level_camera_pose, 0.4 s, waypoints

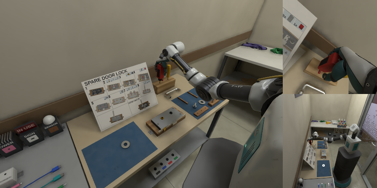R 130 485 891, 0 100 0, -58 0 81, 62, tips 15 8 124, 24 85 125, 7 85 125, -10 40 66, -22 39 60. Base. Camera 1452, -2 61 79, 100 3 0
R533621473500600500442500581062t500500500i500500500m500500500r500500500l500500500 B500500500

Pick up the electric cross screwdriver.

R533624473500600500442500581062r500500501l500500499
